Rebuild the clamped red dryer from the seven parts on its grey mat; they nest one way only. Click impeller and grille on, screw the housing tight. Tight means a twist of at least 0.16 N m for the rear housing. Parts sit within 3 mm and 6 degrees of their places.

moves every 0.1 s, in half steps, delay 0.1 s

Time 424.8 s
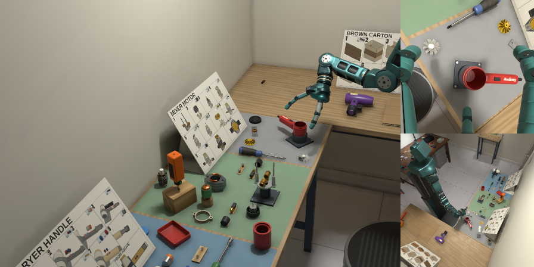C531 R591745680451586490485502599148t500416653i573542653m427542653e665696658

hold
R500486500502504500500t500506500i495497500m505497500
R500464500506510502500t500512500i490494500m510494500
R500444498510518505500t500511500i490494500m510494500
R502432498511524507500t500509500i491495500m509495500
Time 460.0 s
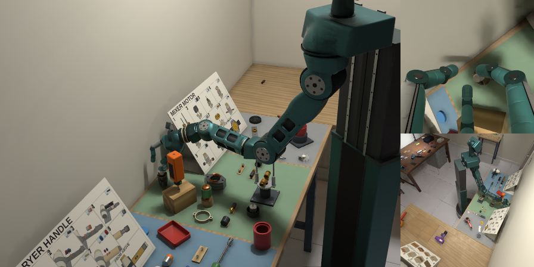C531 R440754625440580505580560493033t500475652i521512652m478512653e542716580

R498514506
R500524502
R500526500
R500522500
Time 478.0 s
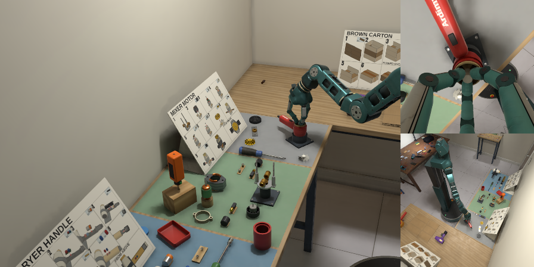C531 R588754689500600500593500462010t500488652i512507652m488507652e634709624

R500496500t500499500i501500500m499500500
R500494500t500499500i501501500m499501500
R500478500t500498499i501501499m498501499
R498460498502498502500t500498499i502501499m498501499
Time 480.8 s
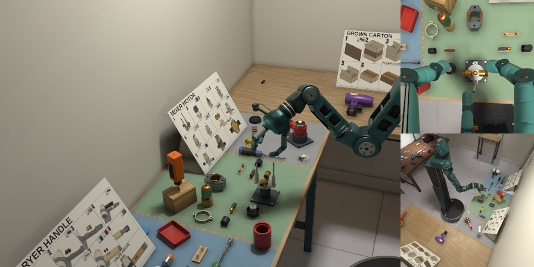C531 R536724592458591506575531558063t500460652i535520653m466520653e625720587

R458540426498478470500
R461560435500480470500
R468580449500480470500
R477592464500482472500
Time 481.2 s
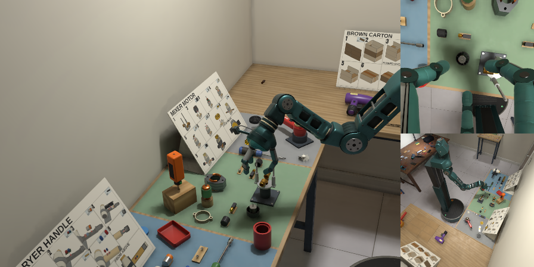C531 R528735576480598501571514569063t500460652i535520653m466520653e611713583

R486594477500484476500
R491590487501486482500
R494572496501490488500
R498552500501494492500
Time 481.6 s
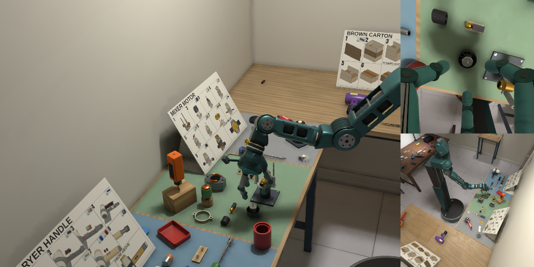C531 R525755572498600500564501577063t500460652i535520653m466520653e604707581

R500526500
hold
hold
hold
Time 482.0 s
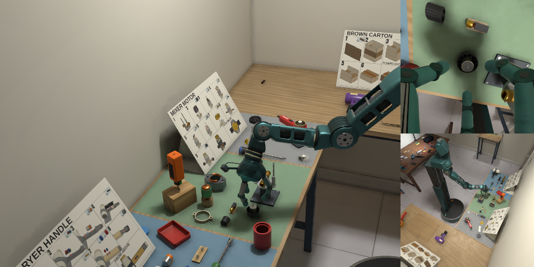C531 R525760572500600500562499578063t500460652i535520653m466520653e602706581

R502508500
R502518500
R502528500
R502536500
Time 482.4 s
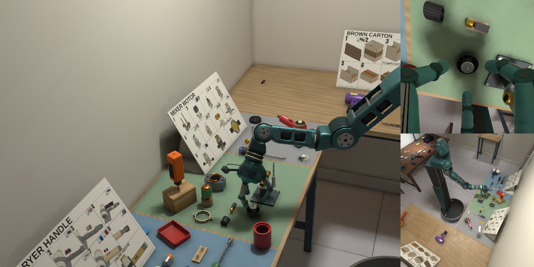C531 R525762572500600500562500578063t500460652i535520653m466520653e602706581

R502546500
R500550500
R498544500
R498532500
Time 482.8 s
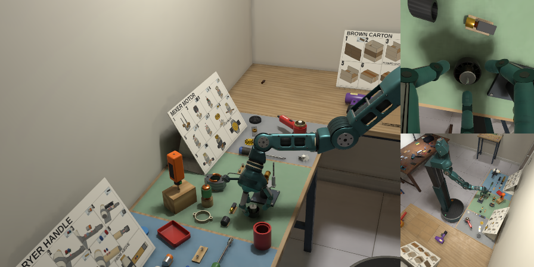C531 R526773572500600500562499578063t500460652i535520653m466520653e602705581

R500518500
hold
hold
Rt500502500i497498500m503498500
Rt500505500i495497500m505497500
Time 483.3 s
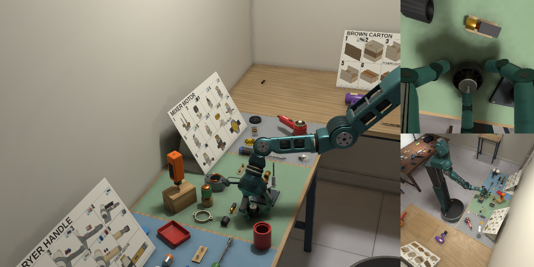C531 R526775572500600500562500578063t500460652i534520653m466520653e601705581

hold
Rt500505500i495497500m505497500
Rt500505500i495497500m505497500
Ri495497500m505497500
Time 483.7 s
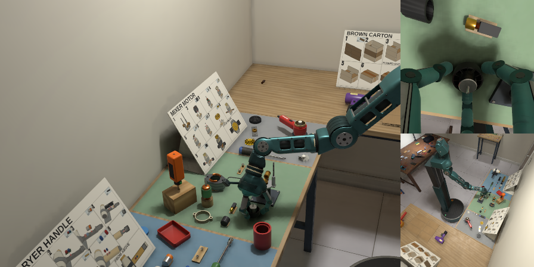C531 R526775572500600500563500578049t500467652i528516653m472516653e601705581

Rt500505500i495497500m505497500
Rt500504500i499499499m500500499
Rt500502499i496498498m504498498
Rt500506498i489494496m510494496
R500498500t500511496i483490493m517490493
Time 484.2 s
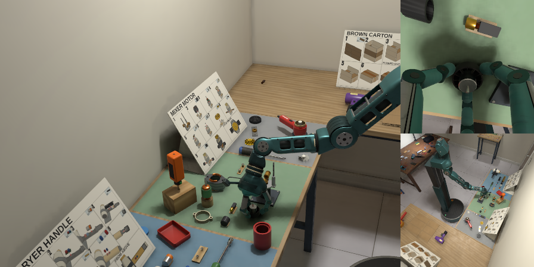C531 R526775572500600500563500578045t500470653i527515653m473516653e601705581

R500486500t500513495i481489492m518490492
R500472500i482490492m517490493
R500462500
R502458500
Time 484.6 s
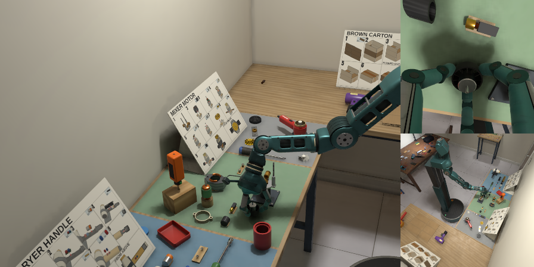C531 R525772572500600500562500578042t500471652i525515652m475515652e602706581

R502464500
R500472500
R500484500
hold
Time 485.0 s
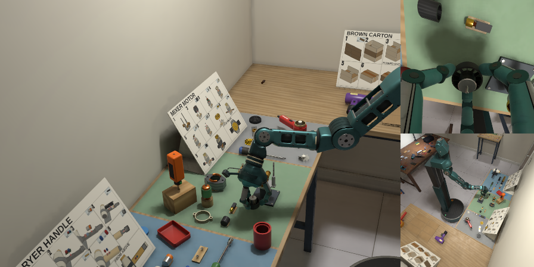C531 R526765572500600500562500578042t500471652i525515652m475515652e603707581

hold
R500476500498502504500
R502448502497506508500
R504424506499510514500
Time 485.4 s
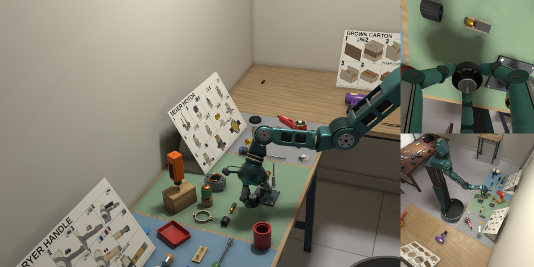C531 R526760572498600499563502577042t500471652i525515652m475515652e604708581

R509410511498512520500
R513400517498516526500
R518400527498518528500
R523408538498518530500
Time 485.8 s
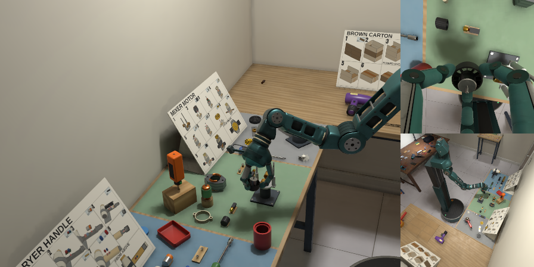C531 R527743574484599499569512572042t500471652i525515652m475514652e610712582

R528418548498520530500
R535432561500520530500
R541448571502522530500
R546468580502522528500
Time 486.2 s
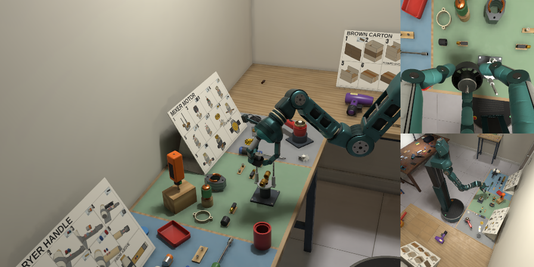C531 R532725584461592502574530561042t500471652i525515652m475514652e619717585

R549482586504524526500
R551492590504526524500
R553500592504526522500
R553502594505526516500
